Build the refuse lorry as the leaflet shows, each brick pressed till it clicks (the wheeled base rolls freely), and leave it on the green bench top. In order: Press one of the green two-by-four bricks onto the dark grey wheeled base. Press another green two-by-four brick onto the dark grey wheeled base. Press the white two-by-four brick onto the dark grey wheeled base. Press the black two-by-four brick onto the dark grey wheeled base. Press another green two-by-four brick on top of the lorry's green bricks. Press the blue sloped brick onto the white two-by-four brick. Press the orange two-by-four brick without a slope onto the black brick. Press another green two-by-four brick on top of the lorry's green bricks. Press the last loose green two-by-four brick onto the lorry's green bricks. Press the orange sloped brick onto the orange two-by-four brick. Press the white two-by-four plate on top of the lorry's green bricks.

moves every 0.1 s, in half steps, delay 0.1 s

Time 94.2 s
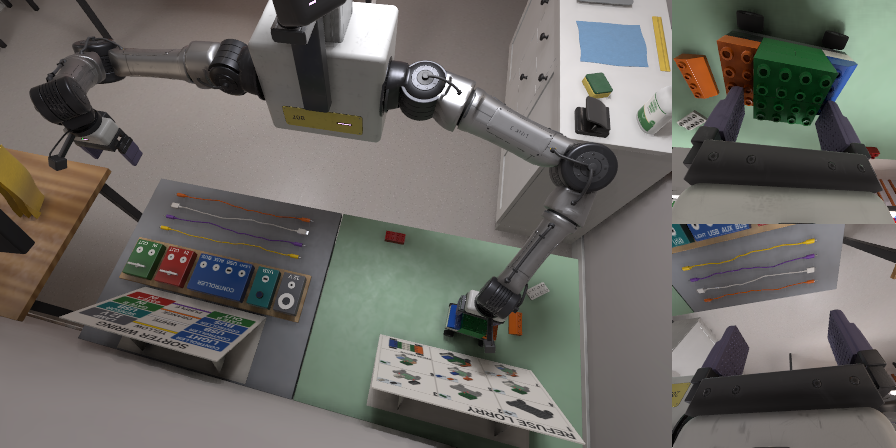C565 R359674380500600500403500524094e334663450 L581760300500600500405500531085e620671358

L506462499500506500500
L521460496500528500500
L539468490502550501500
L553482489502562501500
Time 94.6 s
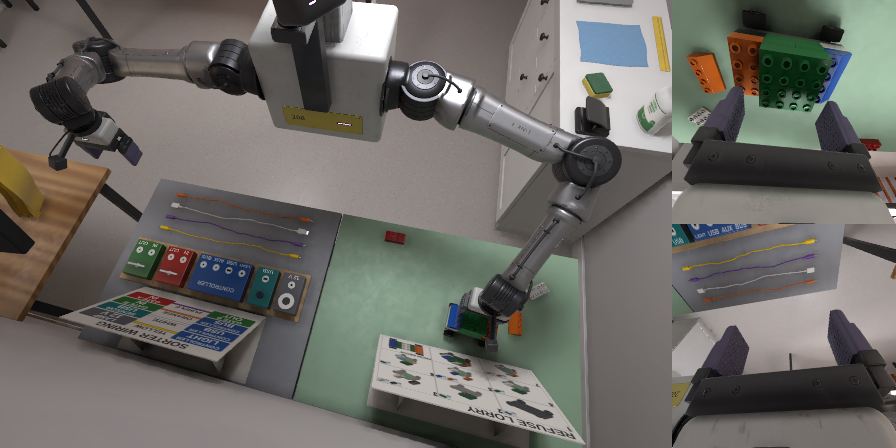C565 R359674380500600500403500524094e334663450 L584754300500600500410500543085e623669361

L556494488500564500500
L558502488500564500500
L558506488500564500500
L557510490500564500500e502494501
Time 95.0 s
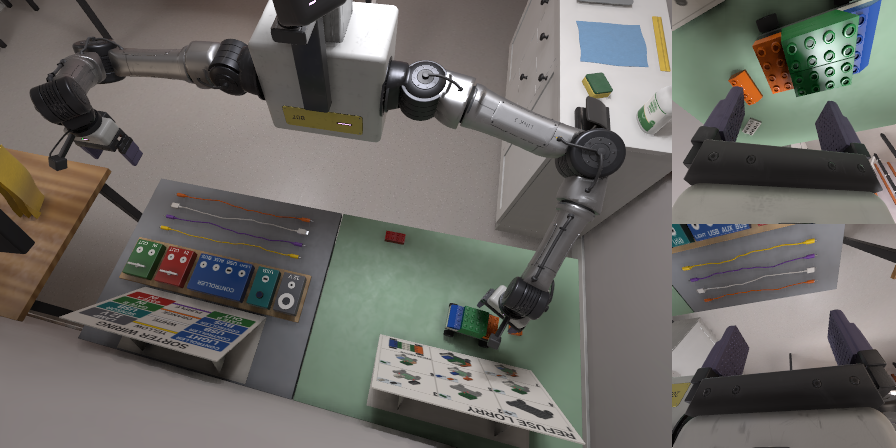C565 R359674380500600500403500524094e334663450 L595752297500600500438500578085e624669364

L555516493500564500500
L551524494500566500500
L546536501500564500500
L537544504498564499500
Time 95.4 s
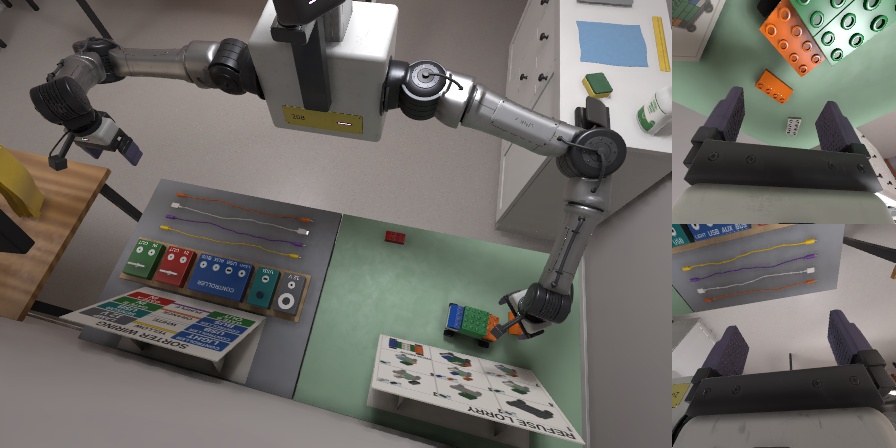C565 R359674380500600500403500524094e334663450 L605756296500600501473499596085e624668364

L529548505498560499500
L516542503500548500500
L507530501500532500500
L502516501
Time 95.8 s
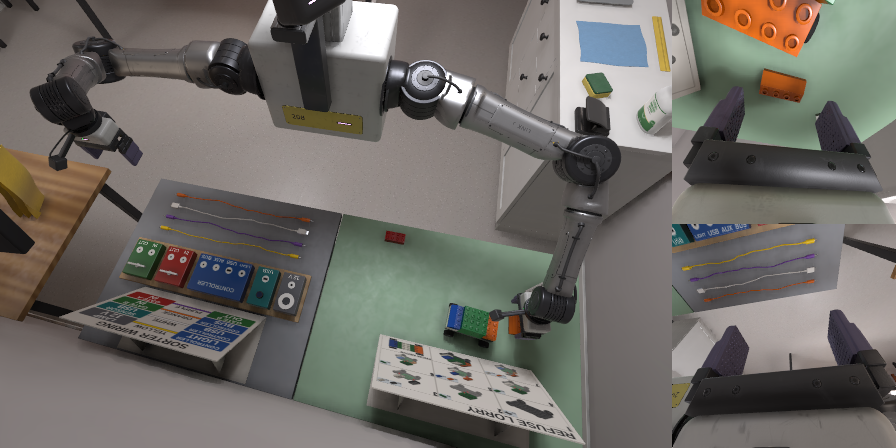C565 R359674380500600500403500524094e334663450 L611765296500600501517500599085e622672362

L502506501
L500500500500500500500
hold
hold
L498516499
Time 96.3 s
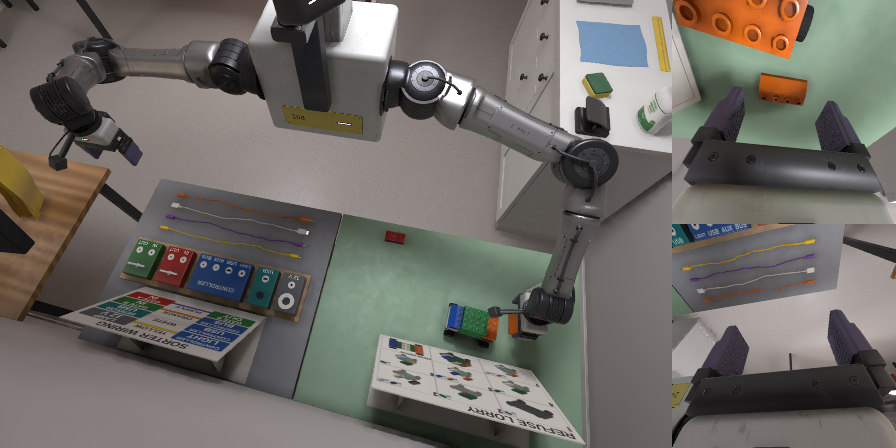C565 R359674380500600500403500524094e334663450 L611767297500600500520500598085e622672362

L498532499
L498546499
L500546500500500500466
L500538500
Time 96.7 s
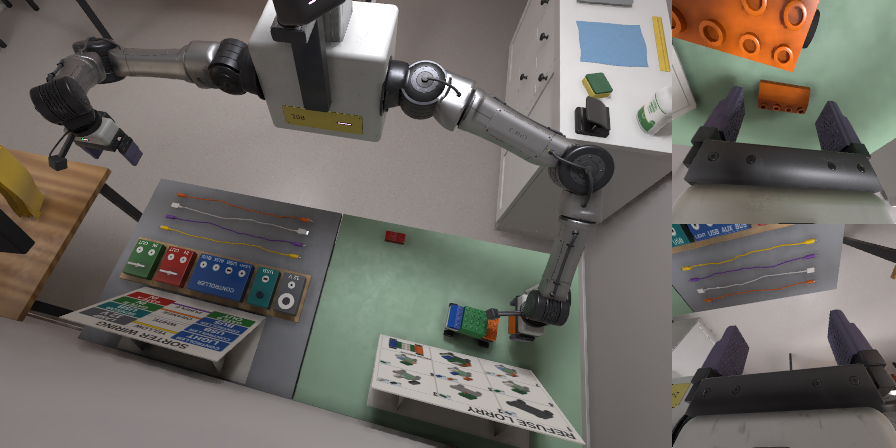C565 R359674380500600500403500524094e334663450 L611773296500600500520500598085e620676358

L500526500
hold
L500504500
hold
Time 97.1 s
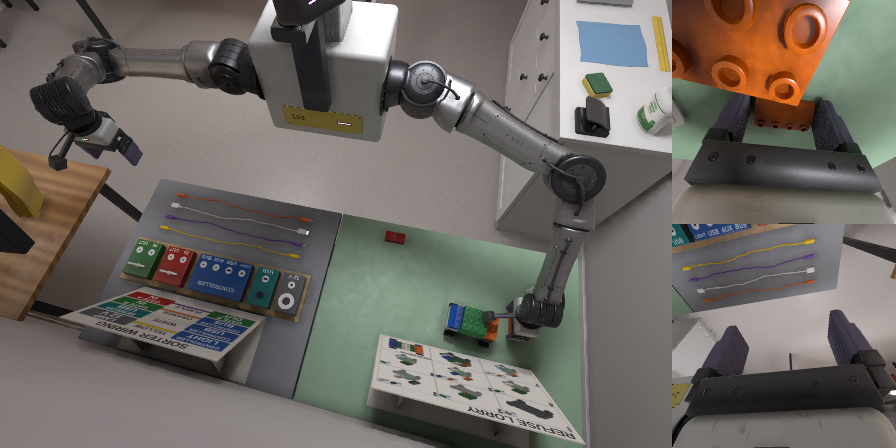C565 R359674380500600500403500524094e334663450 L611778296500600500520500598064e619678357

L500500500500500500490
L500500500500500500490
L500500500500500500490
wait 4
L500478500
L500458500500496500500
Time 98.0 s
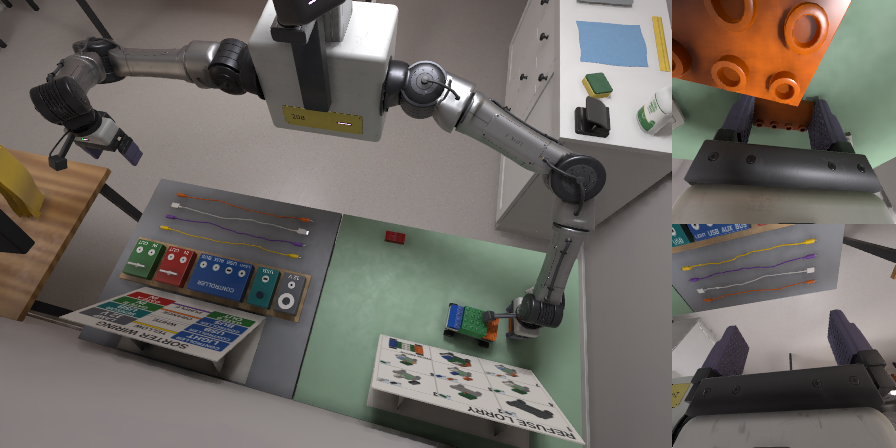C565 R359674380500600500403500524094e334663450 L611778296500600500520500598063e619678357

L501452498500474500500e515472517
L500464500500450500500e510478510
L500470497500436500500
L500472497500434500500
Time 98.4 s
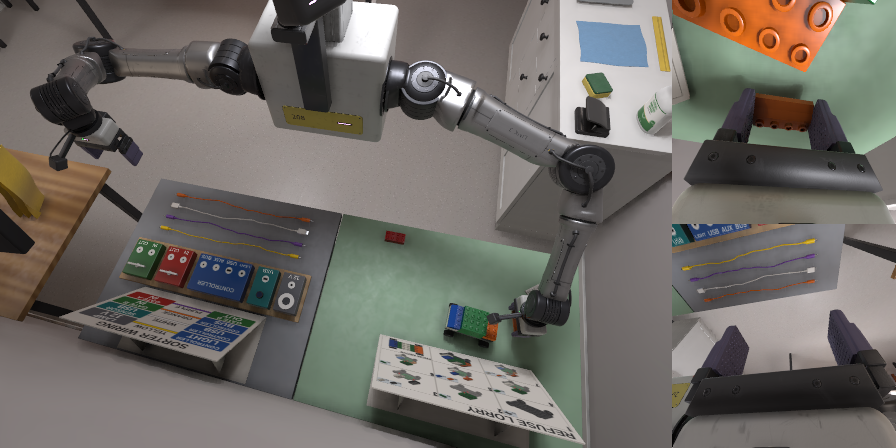C565 R359674380500600500403500524094e334663450 L611769296500600500497500600063e621672360

L501472496500432500500
L501472496500432500500
L499472492500432500500
L499472489500432500500
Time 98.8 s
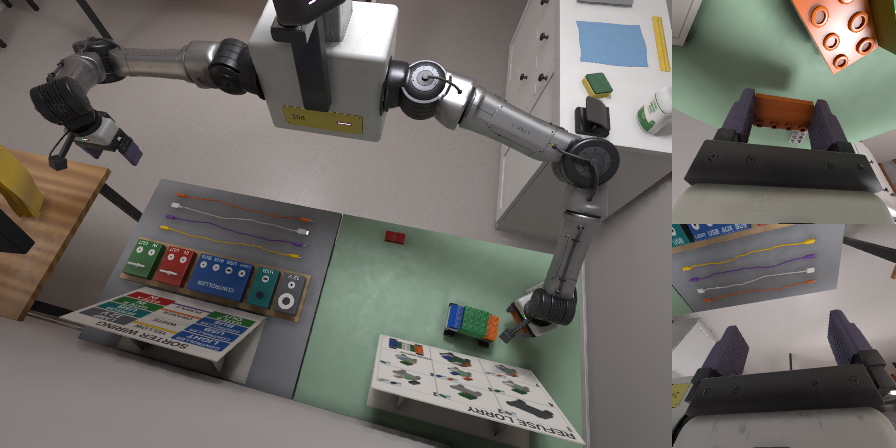C565 R359674380500600500403500524094e334663450 L611763295500600500451500587063e623671362

L497474487500432500500
L496476489500432500500
L490478490500434500500
L485480490500434500500e498490493
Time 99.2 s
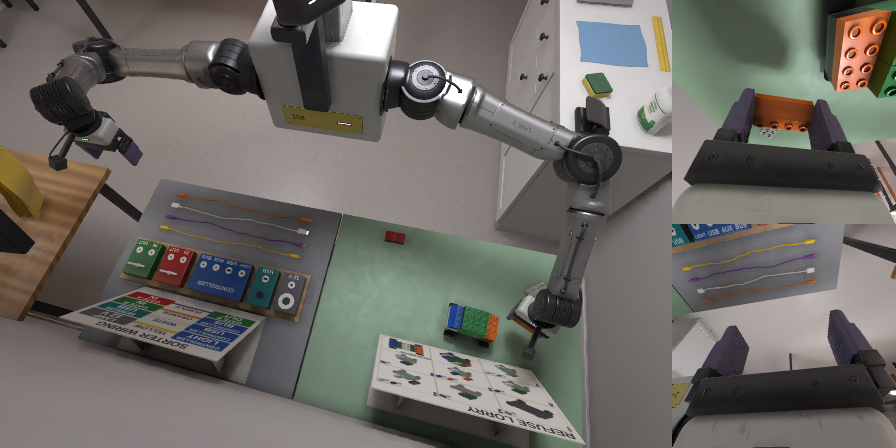C565 R359674380500600500403500524094e334663450 L611759293500600500420500560063e623670362

L479480491500432500500
L478482492500432500500
L477486497500432500500
L476488498500432500500
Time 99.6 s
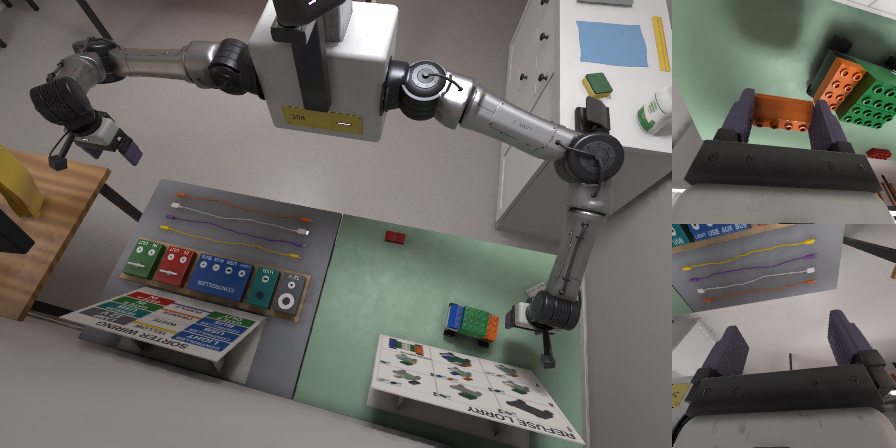C565 R359674380500600500403500524094e334663450 L607754291500600500400500510063e623669361

L473488499500432500500
L473488499500432500500
L473488499500432500500
L473490499500432500500
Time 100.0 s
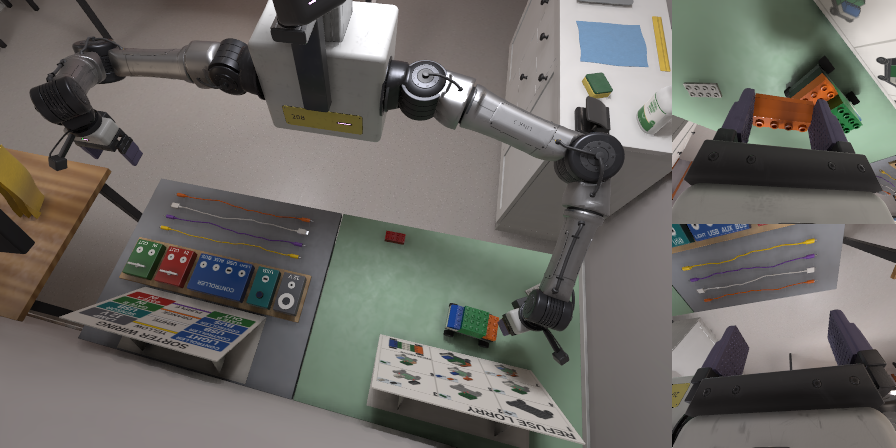C565 R359674380500600500403500524094e334663450 L602752291500600500405500468063e622668361

L473490499499432502500e496494489
L473492499500432500500
L473492499500432500500
L472496500500434500500
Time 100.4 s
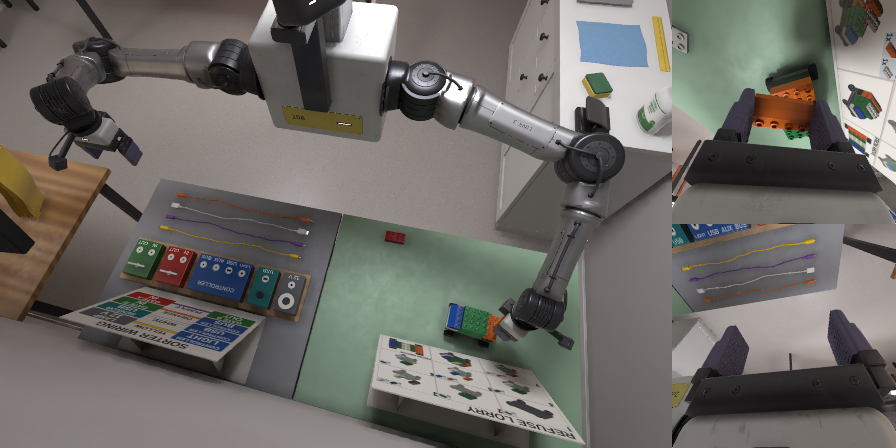C565 R359674380500600500403500524094e334663450 L596750291500600500435500424063e621667359

L479506501500444500500
L489514501500456500500
L497516500500474500500
L500512500
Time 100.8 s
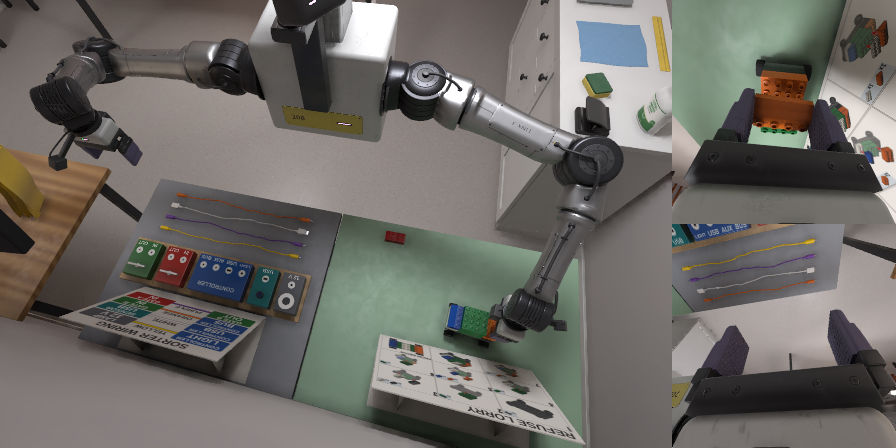C565 R359674380500600500403500524094e334663450 L592751291500600500467500406063e621668358

hold
hold
hold
L501510498
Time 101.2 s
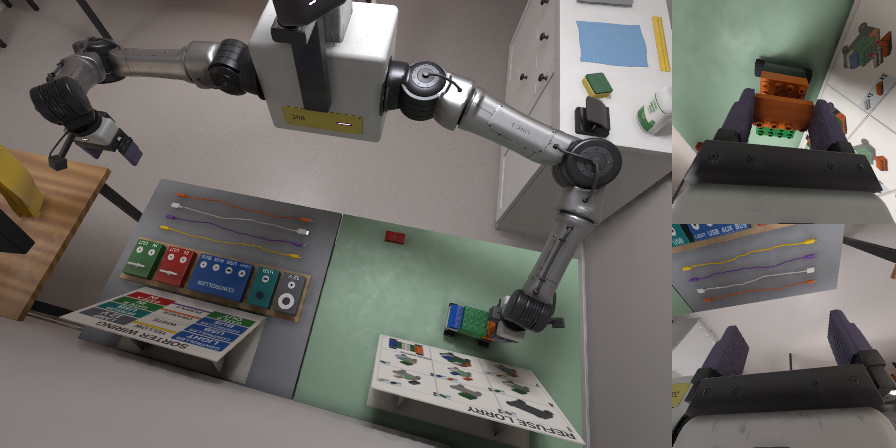C565 R359674380500600500403500524094e334663450 L592752291500600500469500405063e620669358

L503520500
L502526501
L502524501500498500500
L500520500
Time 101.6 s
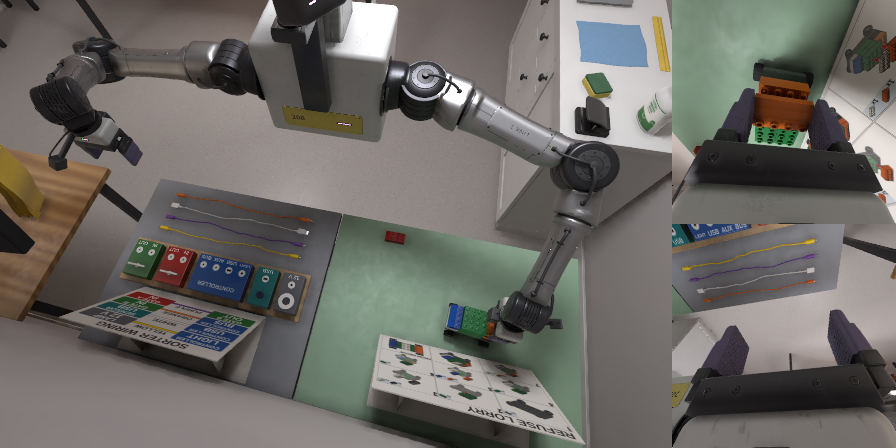C565 R359674380500600500403500524094e334663450 L592757291500600500469500405063e620670357

L497516500
L499512502
L500510500
L500510500
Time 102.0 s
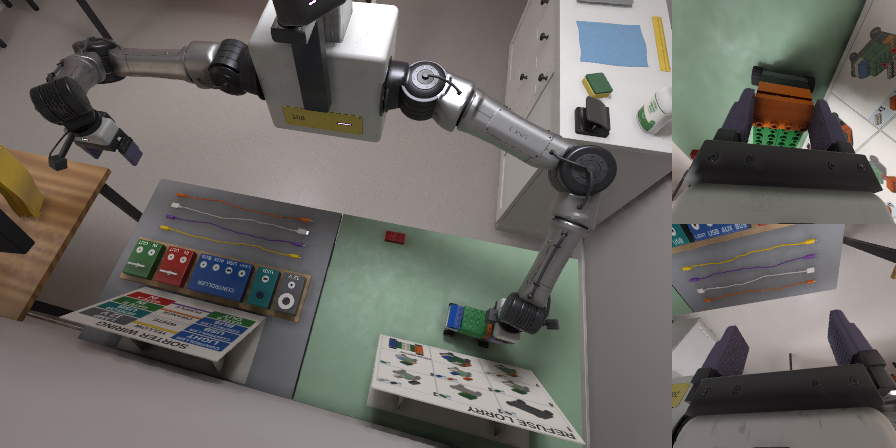C565 R359674380500600500403500524094e334663450 L592759291500600500469500405063e619671356

L499514502
L496520505
L495524506
L494524508
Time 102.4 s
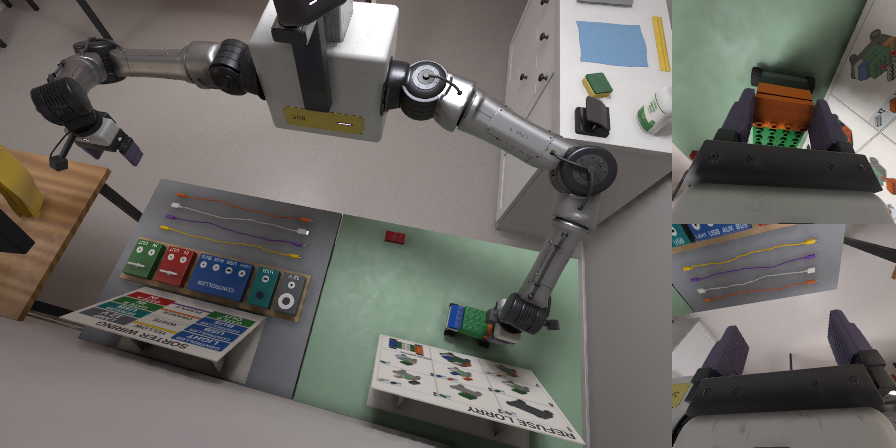C565 R359674380501600500403501524094e334663450 L592760291500600500469500405063e619672356

L497520507
hold
hold
hold
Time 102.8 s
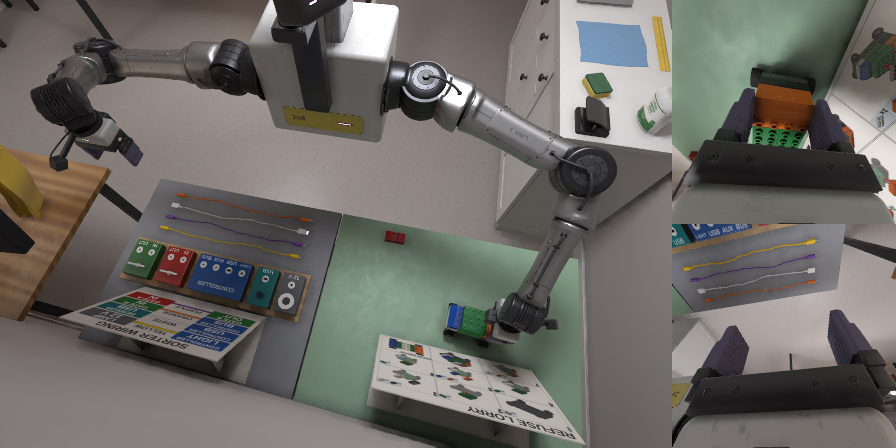C565 R359674380501600500403501524094e334663450 L592760291500600500469500405063e619672356

L499510502500500500518
L500504500500500500522
L500502500
hold
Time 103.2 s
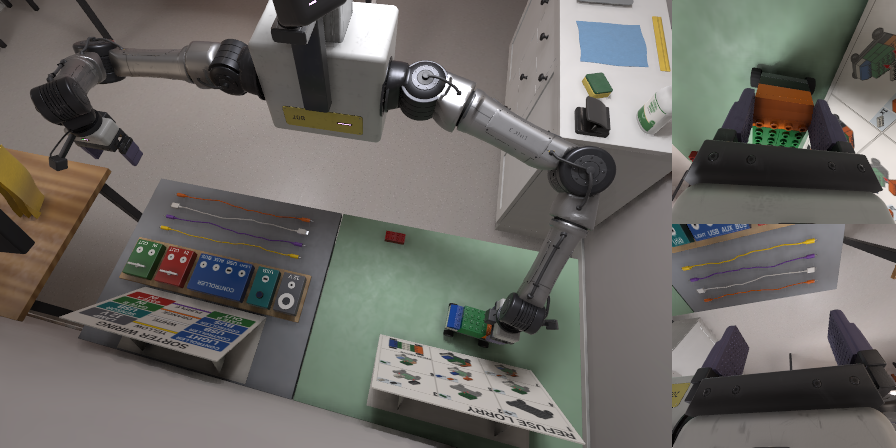C565 R359674380500600500403500524094e334663450 L592760291500600500469500405068e619672356

hold
hold
hold
L500496500
L500478500
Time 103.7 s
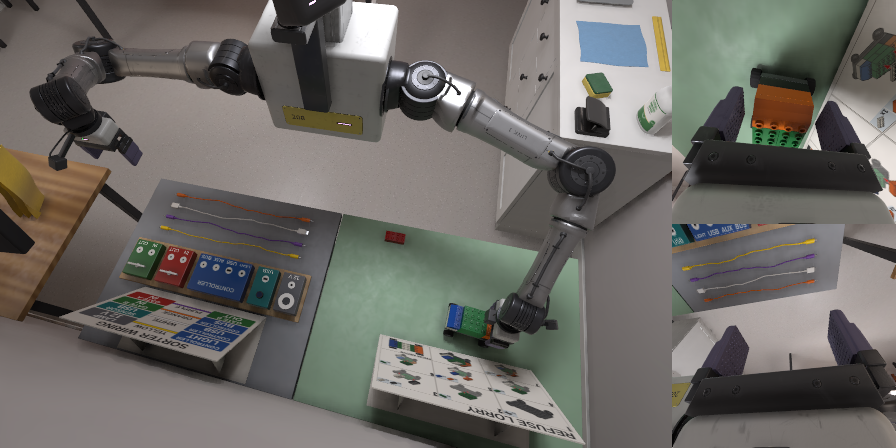C565 R359674380500600500403500524094e334663450 L592761291500600500469500405085e619672356

L507458501500504500500
L537452512500518500500
L570462525500534500500
L595488538501544498500
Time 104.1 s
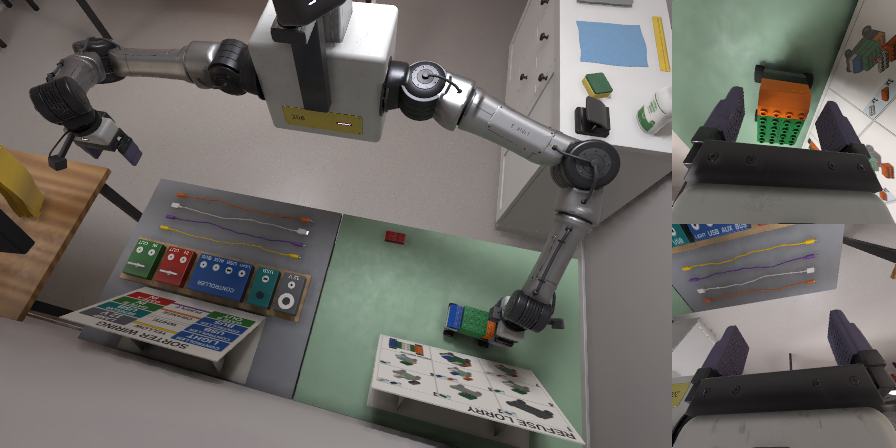C565 R358674380500600500403500524094e334663450 L596753292500600500462499408085e623668362

L604510543500548500500
L605524546500550500500
L600528552500550500500
L591532565500550500500
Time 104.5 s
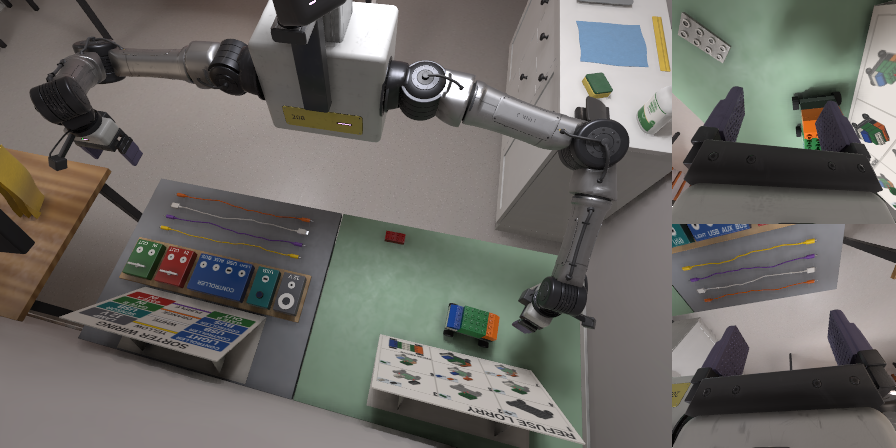C565 R359674380501600500403500524094e334663450 L617755301500600500433500426085e628667372

L580536572500548500500
L562536570500544500500
L545534556501536498500
L525532536501524498500
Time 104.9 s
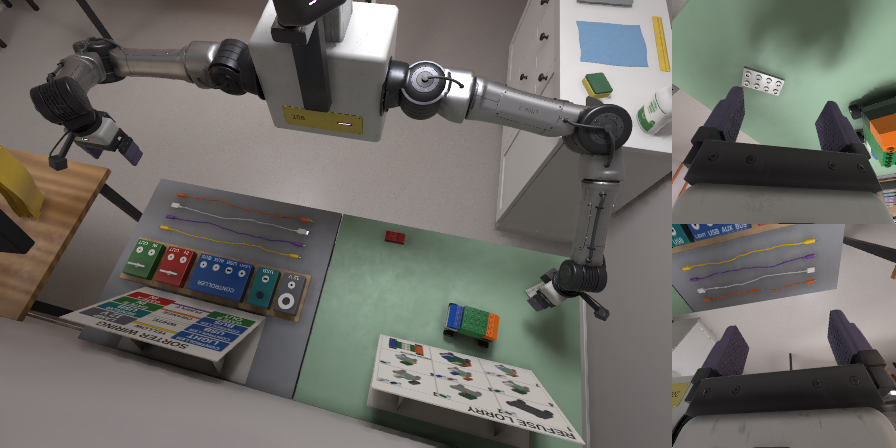C565 R359674381501600500403501524094e334663450 L631761313500600500414499448085e630666379

L512528517500514500500
L502516504
L500506500500502500500
hold
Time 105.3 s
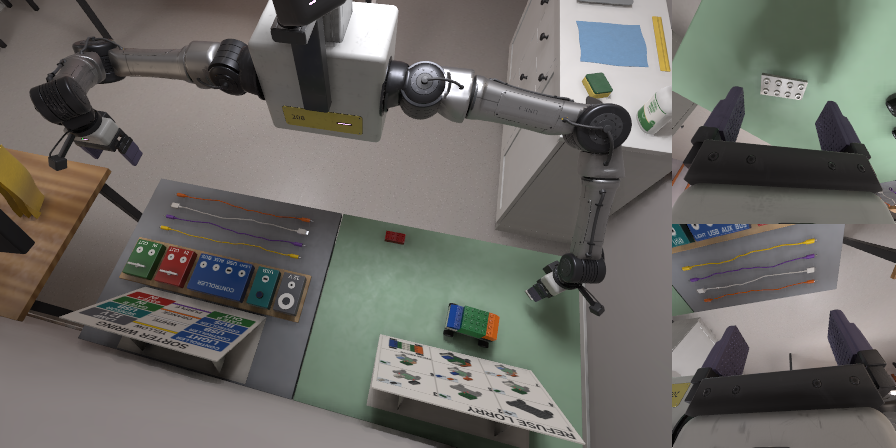C565 R359674380500600500403500524094e334663450 L635766318500600500409500459085e631666380

hold
L499516504
L497536507
L495550509
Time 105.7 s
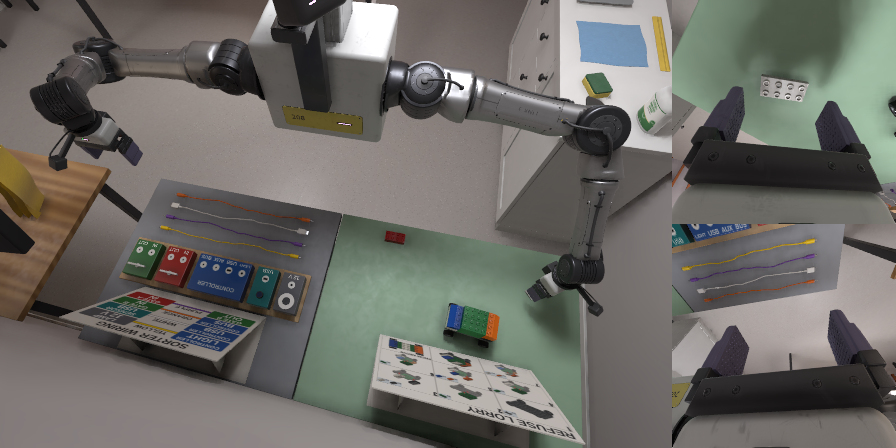C565 R359674380500600500403500524094e334663450 L635770319500600500409500459085e630668378

L498552506500500500466
L499542502e489514468
L500530500
L500512497
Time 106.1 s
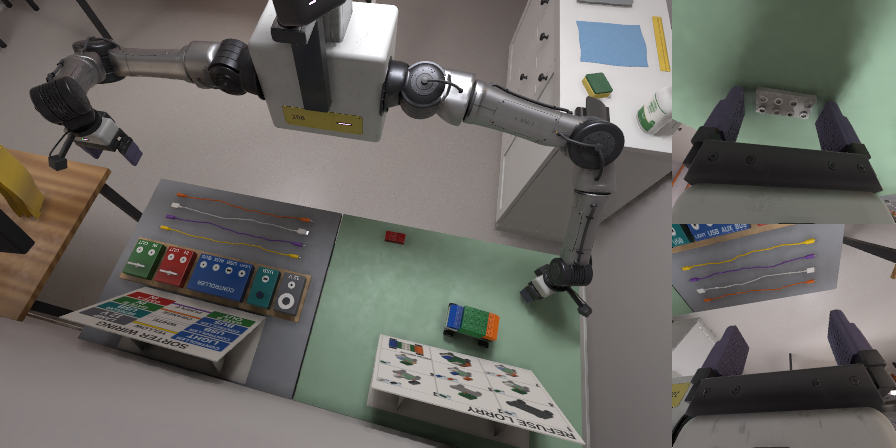C565 R359674380500600500403500524094e334663450 L634778319500600500409500459082e628670373

hold
hold
L502500501500500500460
L500500500500500500490
